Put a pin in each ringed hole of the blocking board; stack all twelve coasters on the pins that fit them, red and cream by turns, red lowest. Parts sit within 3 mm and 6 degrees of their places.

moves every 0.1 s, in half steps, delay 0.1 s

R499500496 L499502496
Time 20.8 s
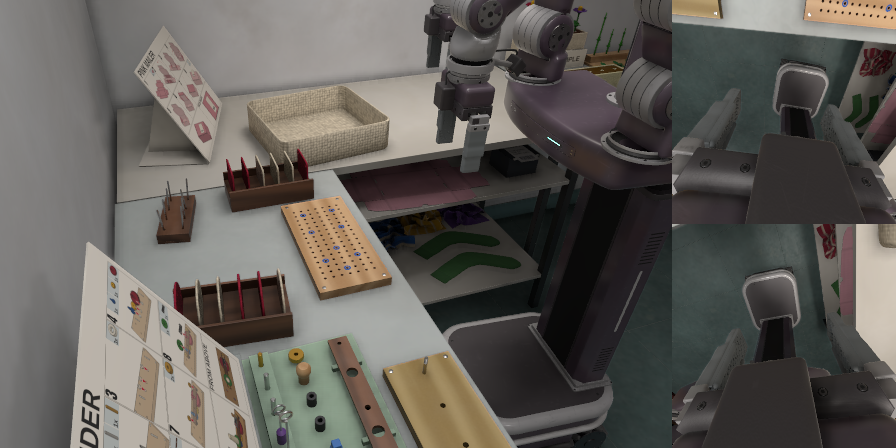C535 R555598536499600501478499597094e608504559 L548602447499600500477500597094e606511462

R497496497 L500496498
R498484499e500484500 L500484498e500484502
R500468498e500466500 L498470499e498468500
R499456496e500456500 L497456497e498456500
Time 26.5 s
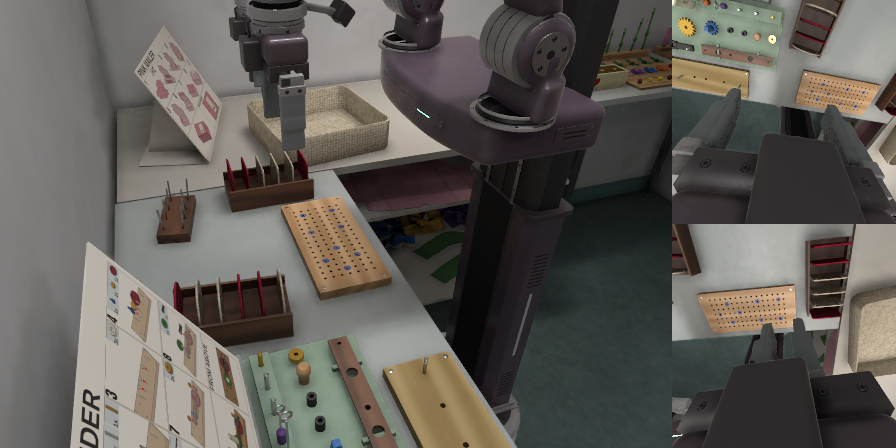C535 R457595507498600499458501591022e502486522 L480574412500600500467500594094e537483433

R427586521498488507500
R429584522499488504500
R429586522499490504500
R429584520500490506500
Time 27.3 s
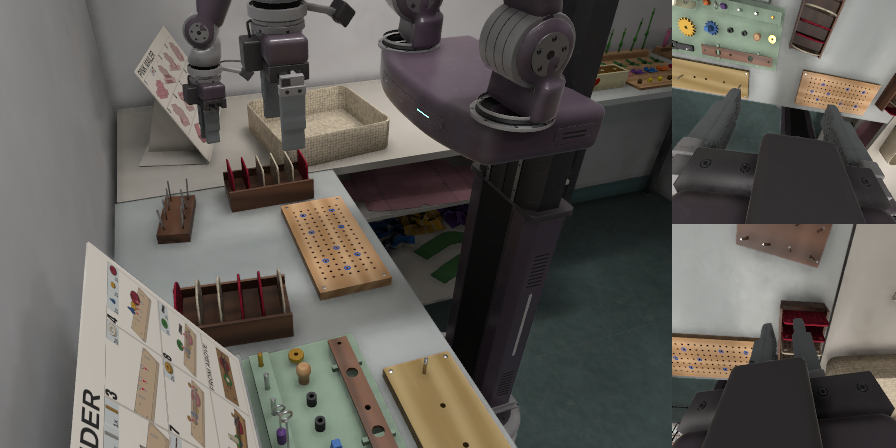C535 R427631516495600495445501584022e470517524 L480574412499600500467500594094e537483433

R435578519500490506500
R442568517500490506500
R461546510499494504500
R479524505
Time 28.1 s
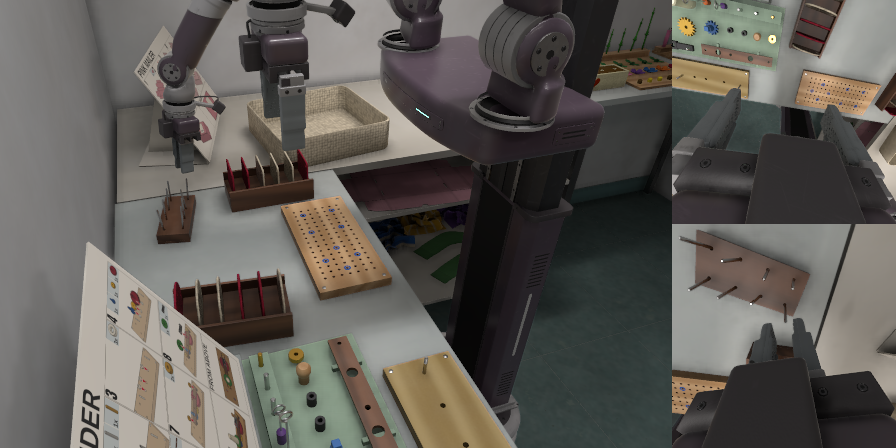C535 R410650521493600494439501579022e460541527 L480574412500600500467500594094e537483433

hold
hold
R504496499
hold
hold
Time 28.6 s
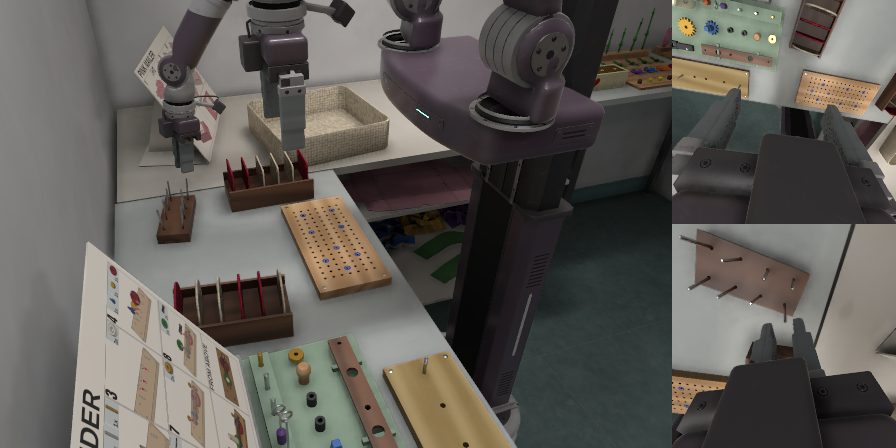C535 R410650521493600494438501579022e460540527 L480574412500600500467500594094e537483433

R503498497
hold
hold
R504504499
R502512500
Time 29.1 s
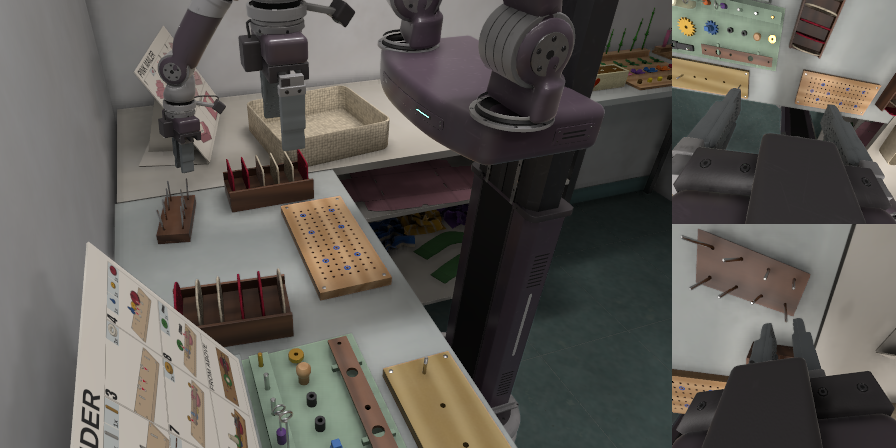C535 R410650521493600494438501579022e460540527 L480574412500600500467500594094e537483433

R502528500499500502500
R500542498
R500550498499500502500
R498548499499500504500
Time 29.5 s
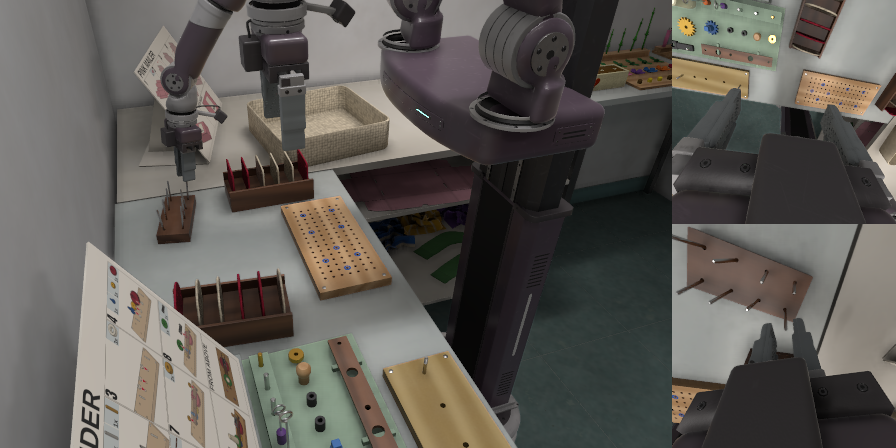C535 R410657521492599493438501579022e459545528 L480574412500600500467500594094e537483433

R500534498
R501518498
R501506498
hold
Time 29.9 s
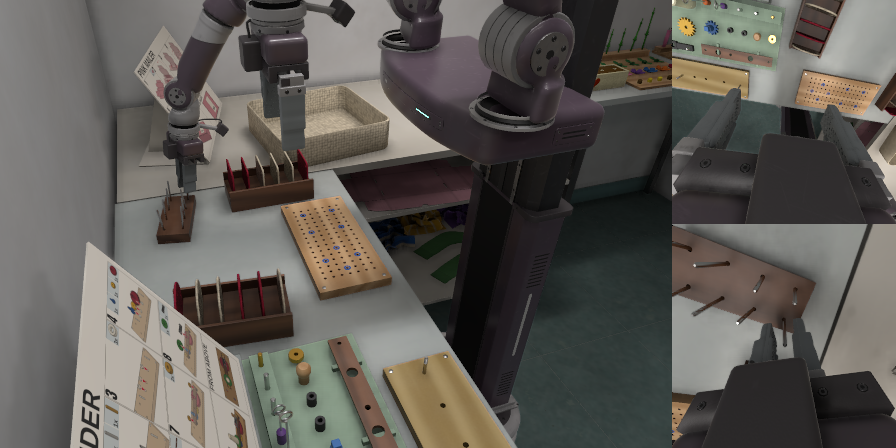C535 R409664521491599492438500579022e459552528 L480574412500600500467500594094e537483433

hold
R502498500500500500478
hold
hold
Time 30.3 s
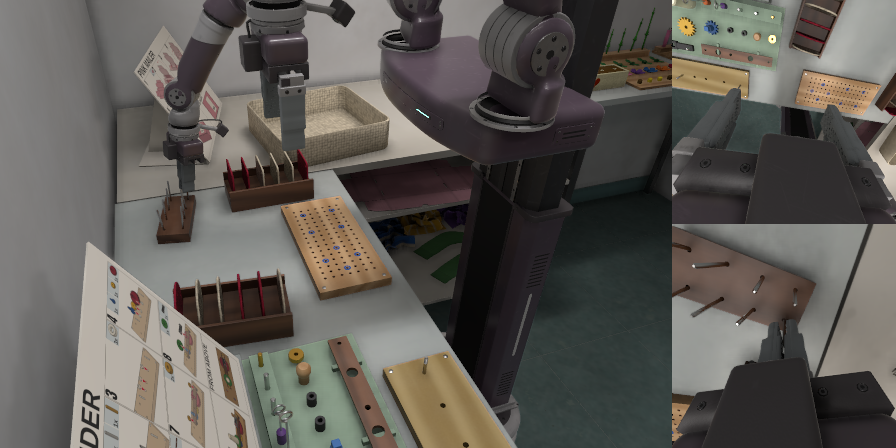C535 R409664521491599492438500579008e459552528 L480574412500600500467500594094e537483433

hold
R504496499
R504492499
R504484501
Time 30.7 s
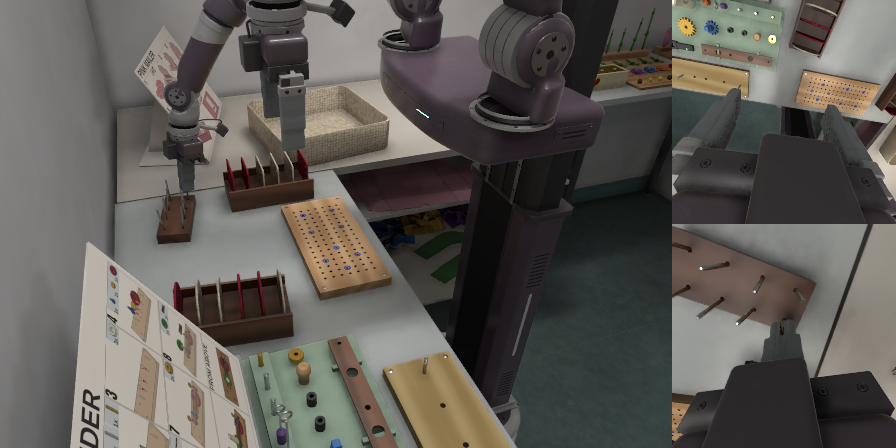C535 R409664521491599492438500579003e459552528 L480574412500600500467500594094e537483433

R506466500
R507450502
R511450501
R516460498
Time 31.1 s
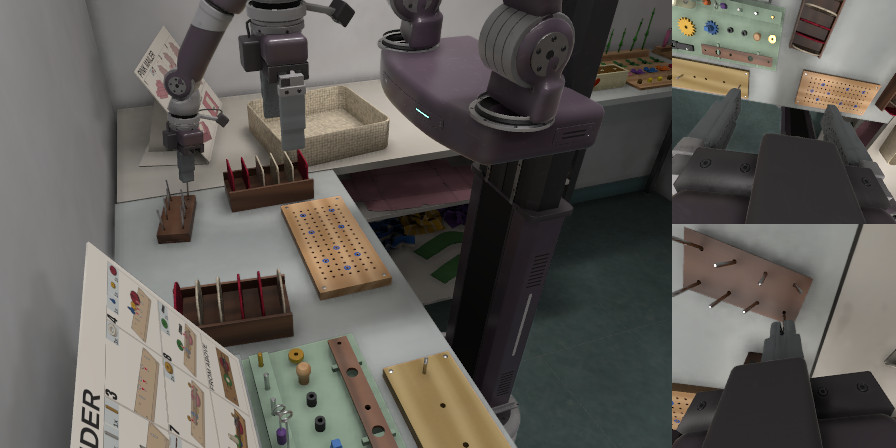C535 R410656522490599492438500579003e459546528 L480574412500600500467500594094e537483433

R535476485
R555490472501500498500
R579498461
R593500453503500497500
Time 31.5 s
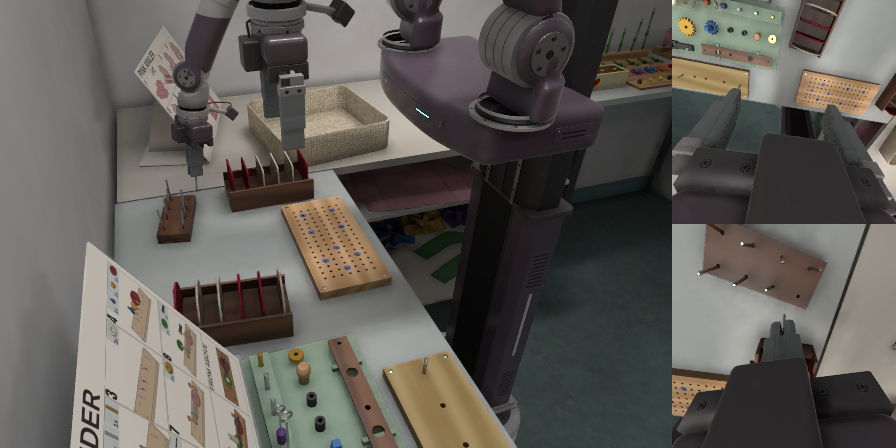C535 R418652518491599493438500579003e461538526 L480574412500600500467500594094e537483433

R601500450505500497500
R603500449505500497500e518470450 Le499502502
R603500449505500497500
R601500450505500497500
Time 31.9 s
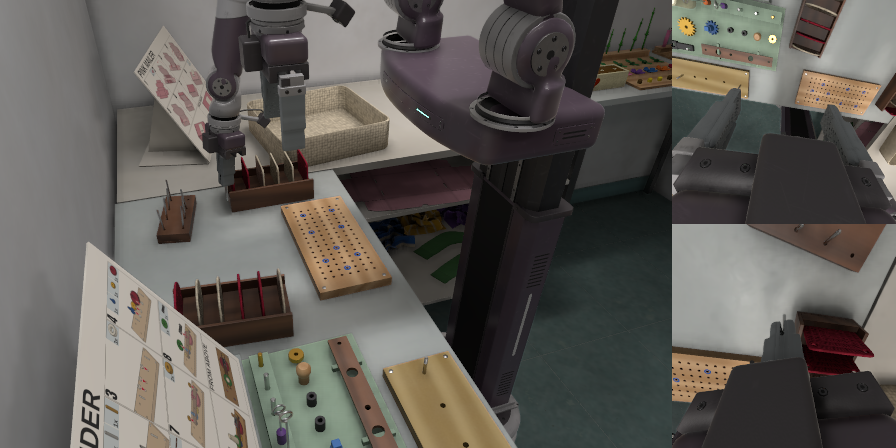C535 R438653508492600496438498579003e466530516 L480574412500600500467500594094e537483433

R602500447503500495500
R600500448
R600502448501500496500e532492438 Le498502500
R602502447501500496500e539496434
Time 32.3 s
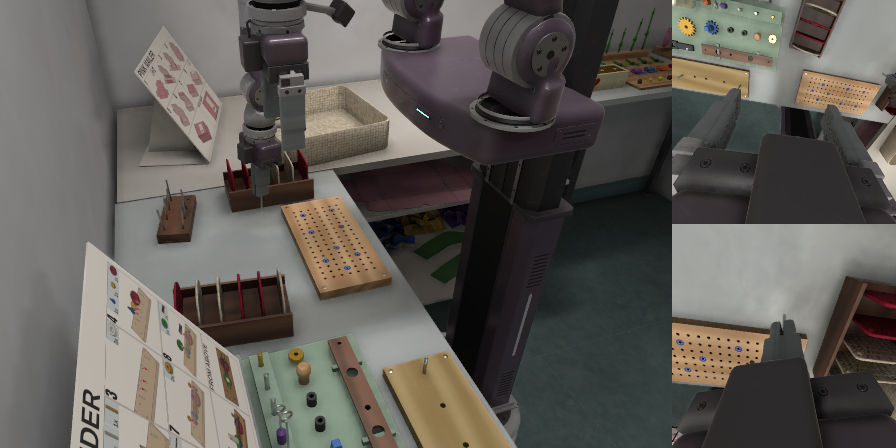C535 R459653497494600497438499579003e472527504 L480574412500600500467500594094e537483433

R599500444501500496500e547498432
R601500443499500496500e555500432
R600500448501500496500e557500432 Le498502500
R602502447501500496500
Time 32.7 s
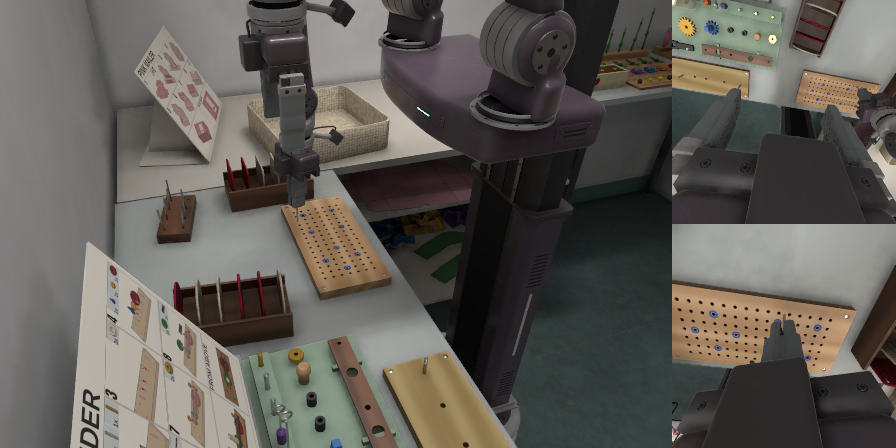C535 R480653486497600498438499579003e482526490 L480575412500600500467500594094e537483433

R602502447501500496500
R600504448501500496500
R591514452501500496500
R580524457
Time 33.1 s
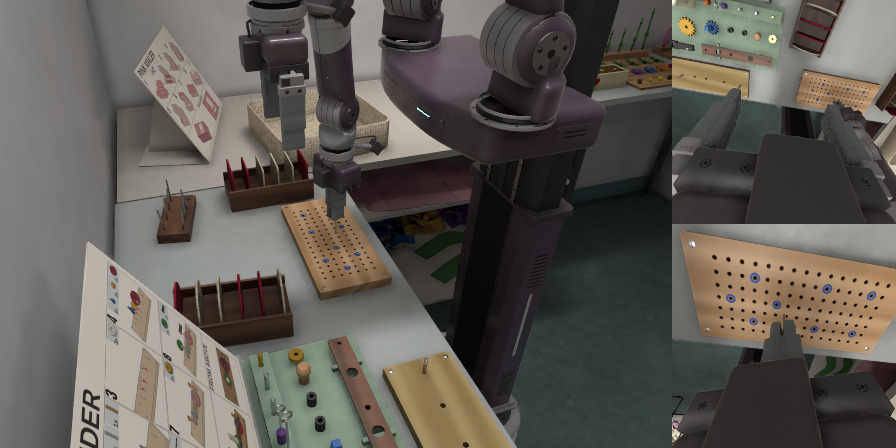C535 R497653477499600499438500579003e498526475 L480574412500600500467500594094e537483433

R555524472501500498500
R530518482
hold
hold
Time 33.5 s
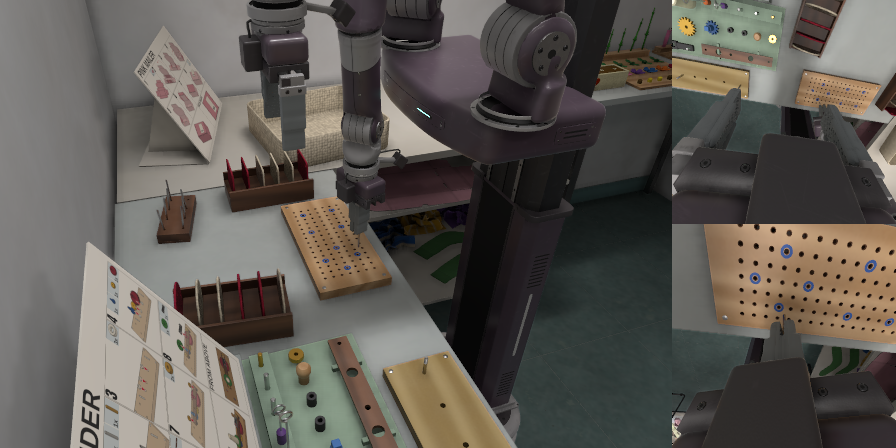C535 R510658471500600501438500579003e509531468 L480574412500600500467500594094e537483433

hold
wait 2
R503502497
hold
R501500498
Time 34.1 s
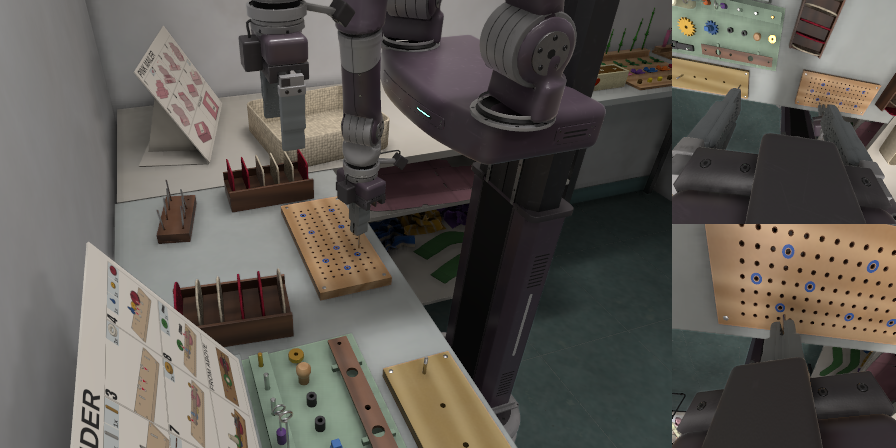C535 R510658471500600500438500579003e509531468 L480574412500600500467500594094e537483433

hold
hold
R501502498
R501502496
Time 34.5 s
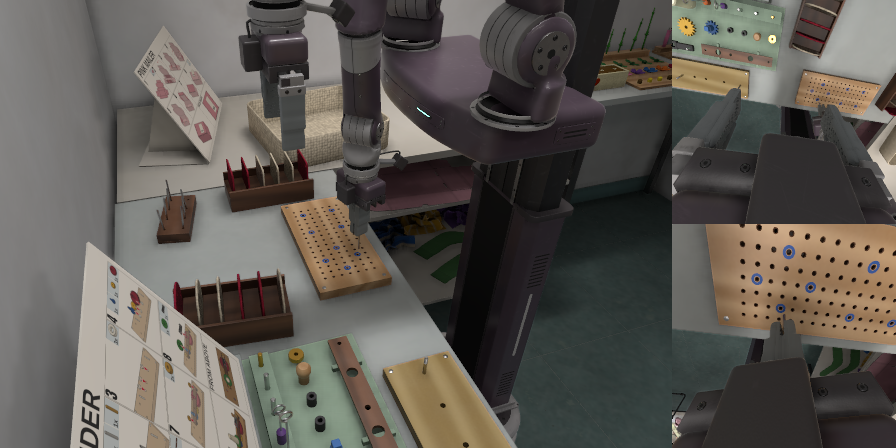C535 R510658471500600500438500579003e509531468 L480574412500600500467500594094e537483433

R500504494499500502500
R500506492497500503500
R500504494
R500502494499500502500
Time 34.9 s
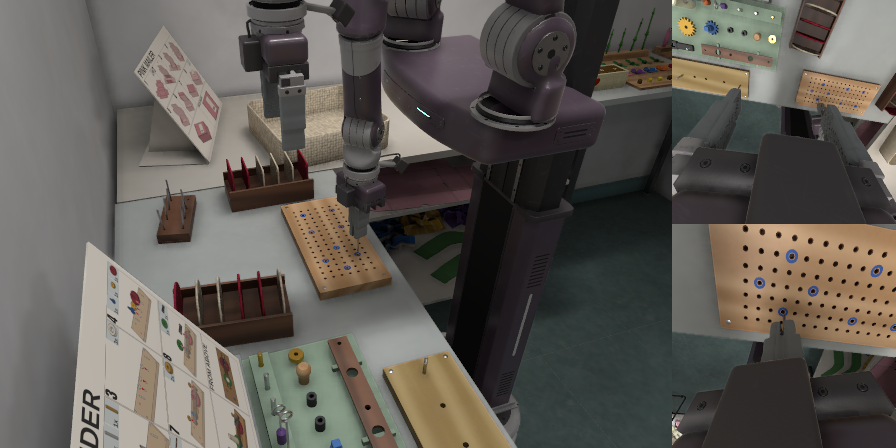C535 R509659469499600499438500579003e509532467 L480574412500600500467500594094e537483433

R501506496
R501514498
R502520500
R502524500
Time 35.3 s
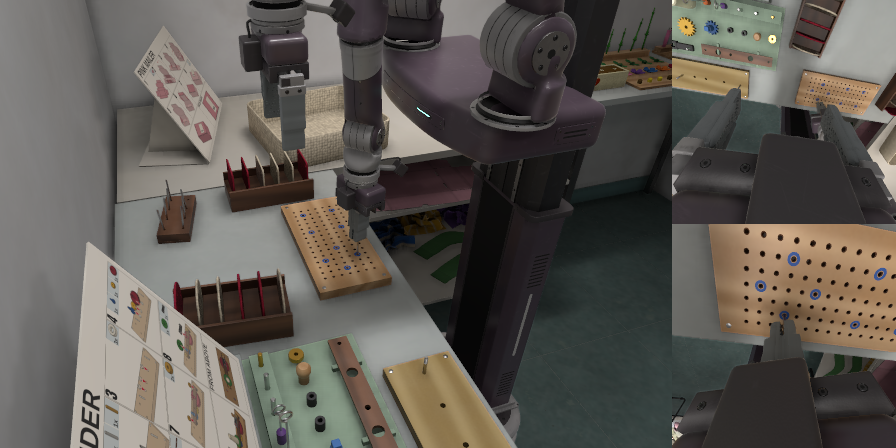C535 R509661469498600499438500579003e510534467 L480574412500600500467500594094e537483433

R502524500
R502520500
R502512500
hold
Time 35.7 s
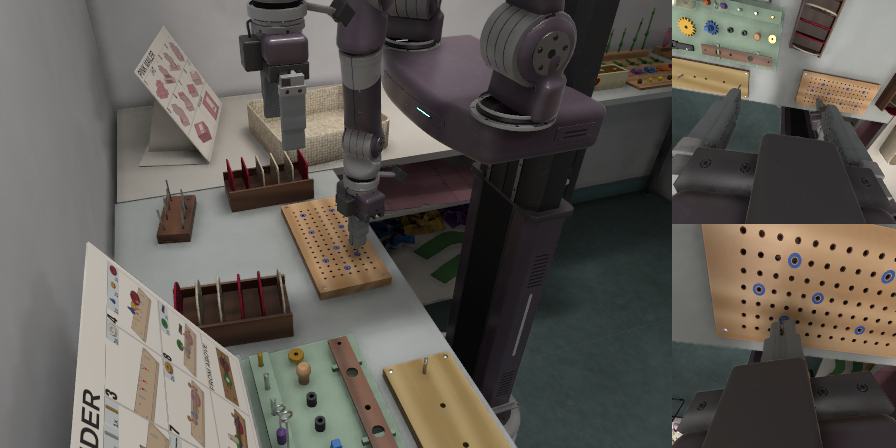C535 R509664469498600499438500579003e509537466 L480574412500600500467500594094e537483433

hold
R502508500500500500519
hold
hold
R501500498
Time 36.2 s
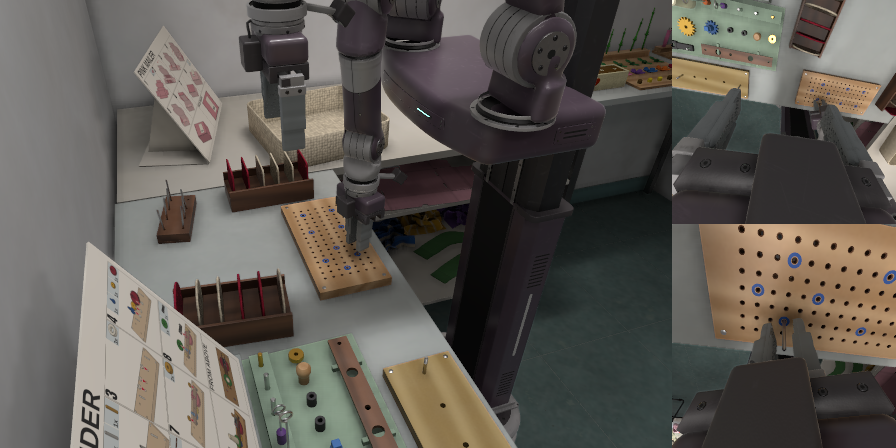C535 R509665469498600499438500579022e509538466 L480575412500600500467500594094e537483433

R501496498
R501488498
R502474500
R502454500
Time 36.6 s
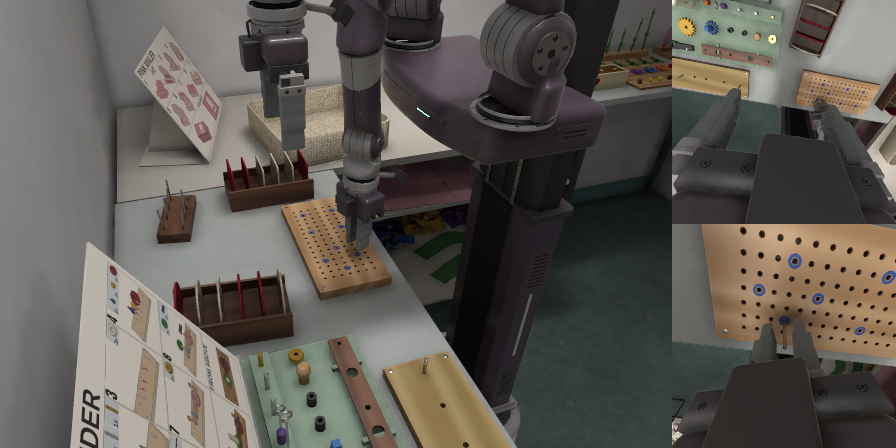C535 R509664469498600498438500579022e509538466 L480574412500600500467500594094e537483433

R500448500
R498456500500500498500
R484472504
R460486512
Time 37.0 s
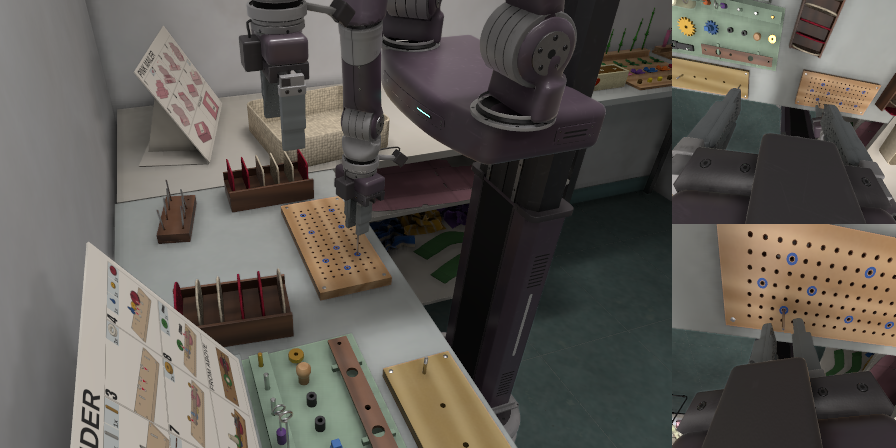C535 R508654469499600498438501579022e510528469 L480574412500600500467500594094e537483433

R433496521502500500500
R410500527
R399500532
R394500531
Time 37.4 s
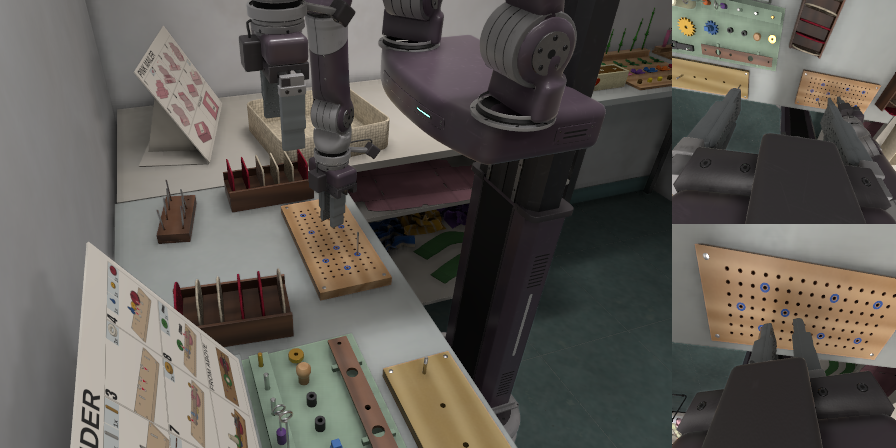C535 R493653474500600498438501579022e498526475 L480574412500600500467500594094e537483433

R395500533
R394500531
R392498532502500501500
R390498530505500503500
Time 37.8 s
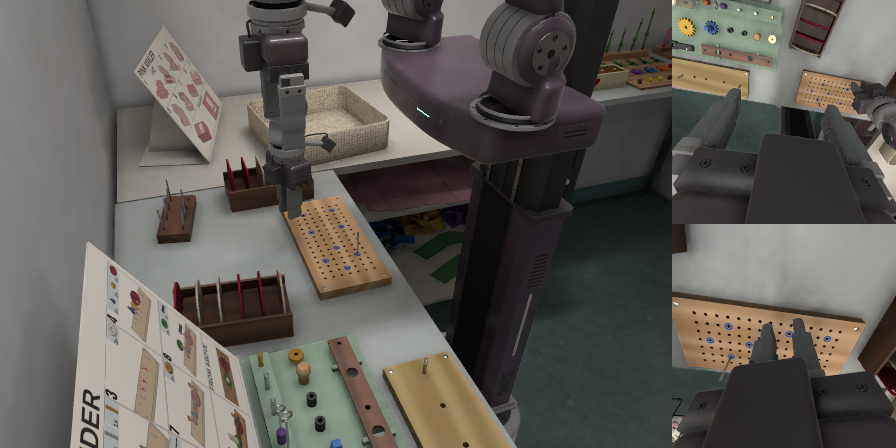C535 R471654482499600499438500579022e482527486 L480574412500600500467500594094e537483433

R391498532
R389498534503500503500
R391498532503500503500
R392498532
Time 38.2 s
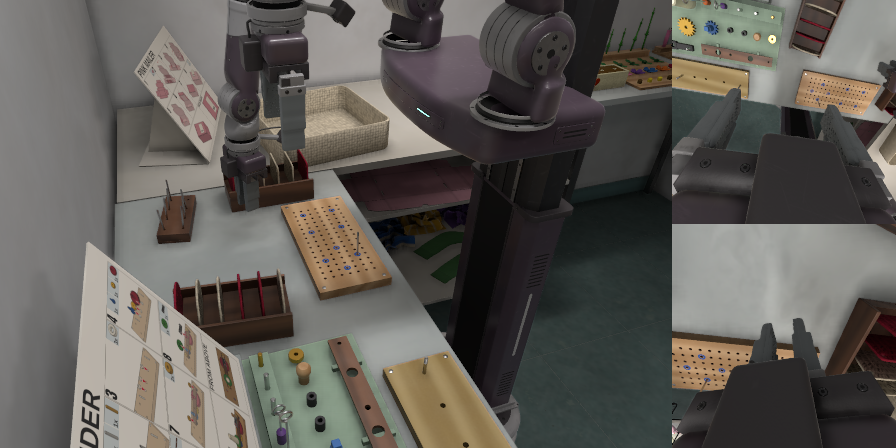C535 R448653489498600501438498579022e472530497 L480574412500600500467500594094e537483433

R394498531
R395498533
R397498532503500503500
R406498528
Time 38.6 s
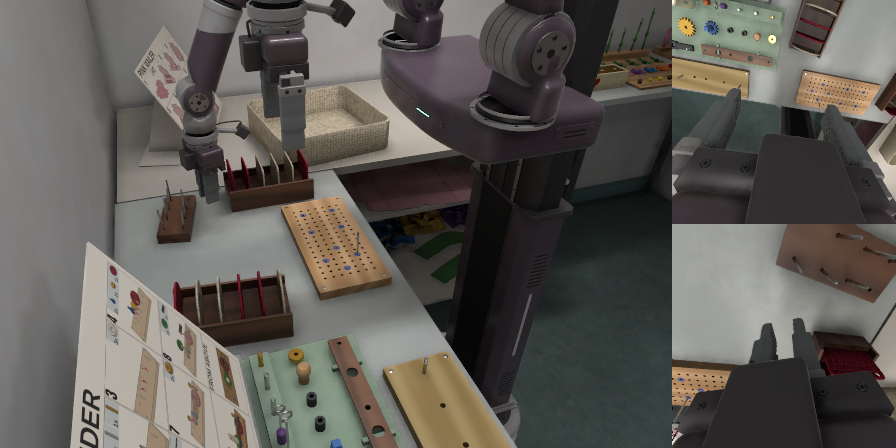C535 R426653496498600502438497579022e465536506 L480574412500600500467500594094e537483433

R429500520
R457500511
R481500505
R494498500
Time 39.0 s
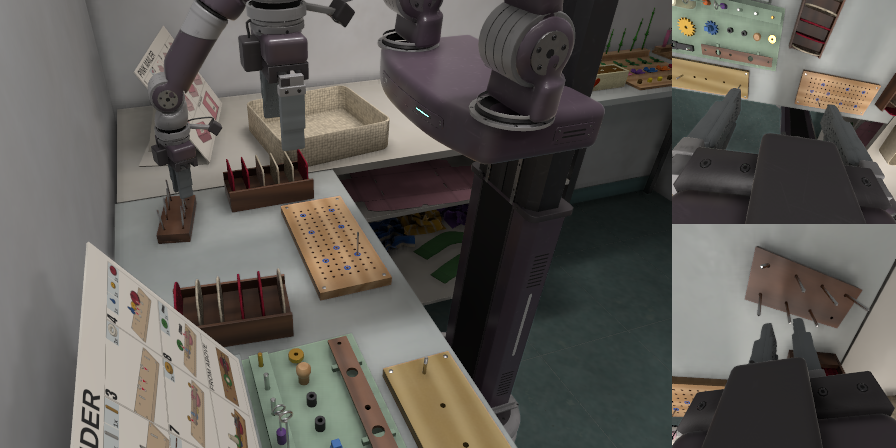C535 R413653500497600503438496579022e461545511 L480574412500600500467500594094e537483433

hold
hold
hold
R502502500498500500500
R500506502494500500500
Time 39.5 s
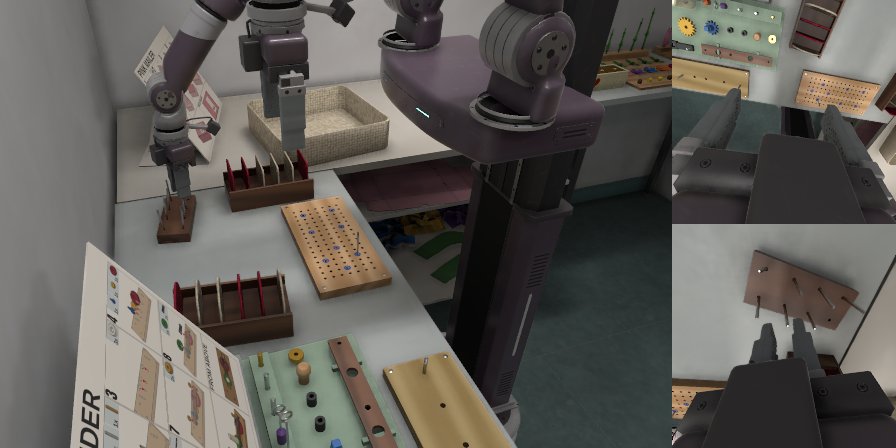C535 R412653500497600503438495579022e461545511 L480574412500600500467500594094e537483433

R499512504492500500500
R499520504492498500500
R500532502
R501542498498500500500
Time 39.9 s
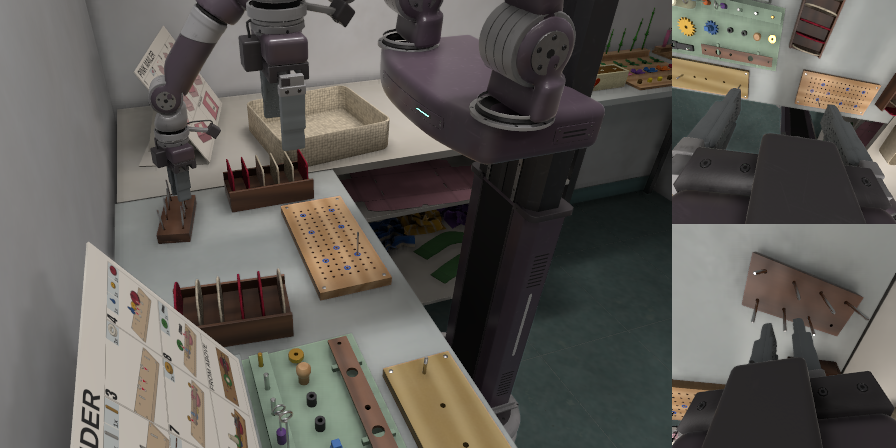C535 R412657501497600498438500578022e460548513 L480574412500600500467500594094e537483433

R501536498
R501522498
R502510500
hold
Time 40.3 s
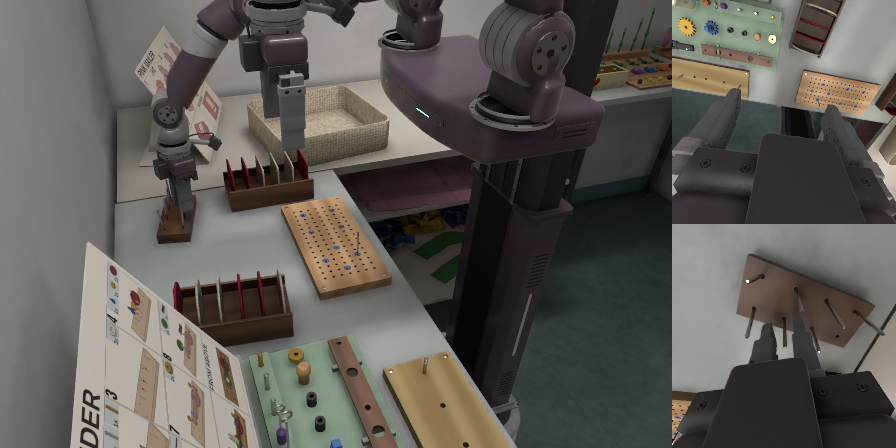C535 R411664501497600498438500579022e459555513 L480574412500600500467500594094e537483433

hold
R502498500500500500478
hold
hold
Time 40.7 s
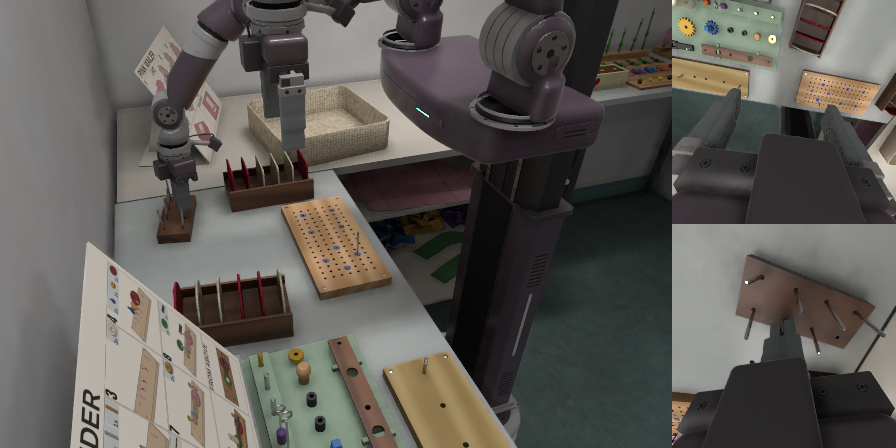C535 R411664501497600498438500579003e459555513 L480574412500600500467500594094e537483433

hold
R504496499
R504492499
R504484499
R504466499
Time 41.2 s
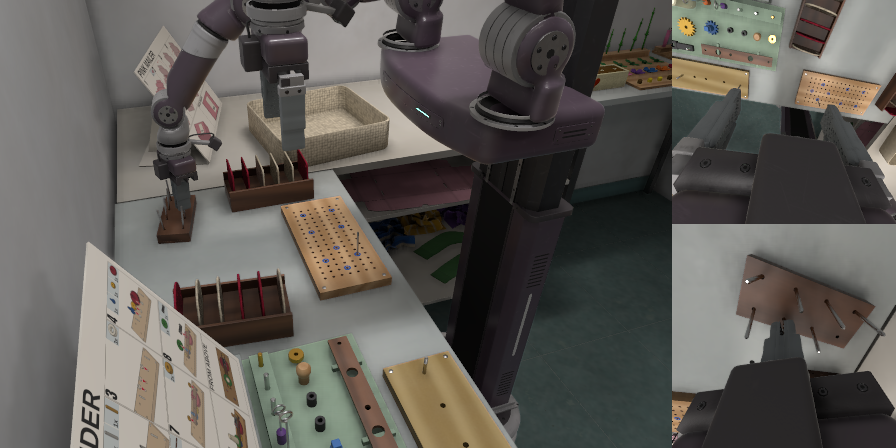C535 R412663501497600498438500579003e459555513 L480574412500600500467500594094e537483433

R504450499
R508450500
R514460498
R536476497
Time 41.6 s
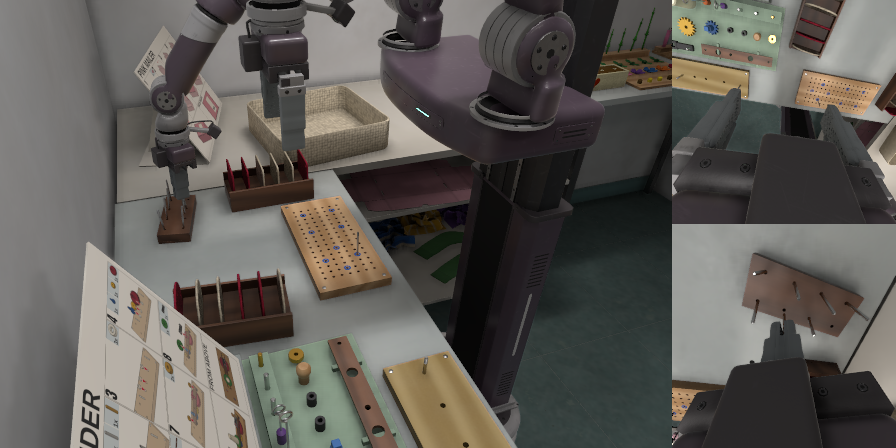C535 R412655501497600498438500579003e460546513 L480574412500600500467500594094e537483433

R563490496
R589498494
R605500492501500498500
R613500490
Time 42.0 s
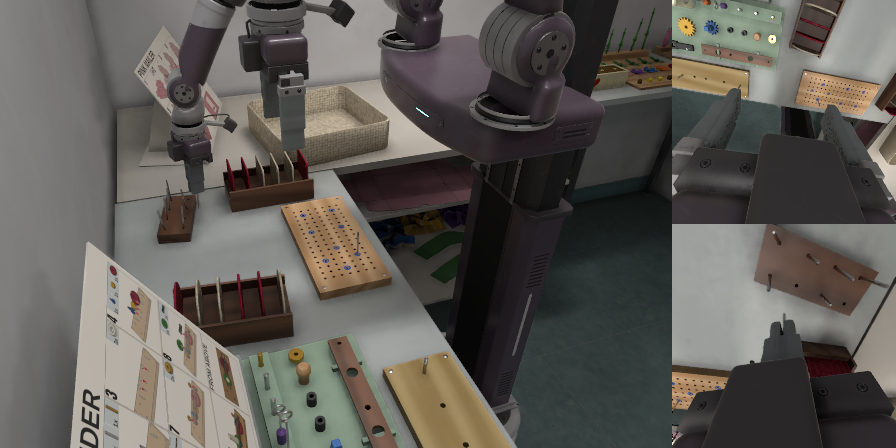C535 R423653500497600497438500578003e463537512 L480574412500600500467500594094e537483433

R615500491503500497500
R613500492
R615502491
R615502491501500498500
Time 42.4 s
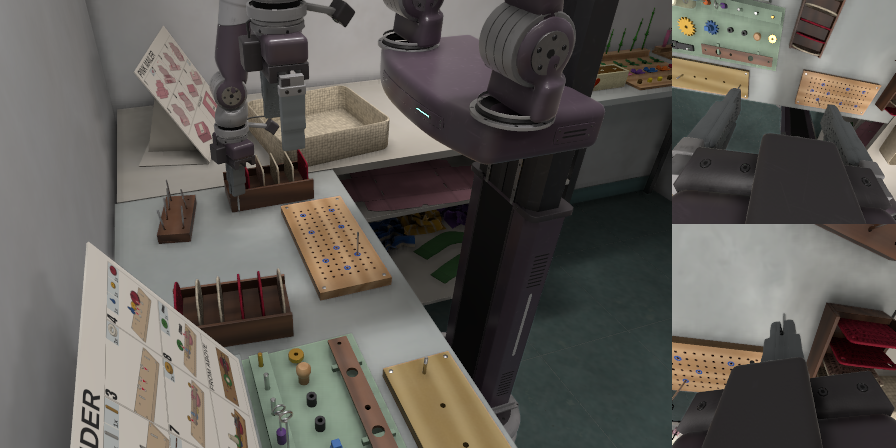C535 R446653499498600499438499579003e468529506 L480574412500600500467500594094e537483433

R613502490
R613500490501500498500e530492457 Le498502500
R611500490
R613500490501500498500
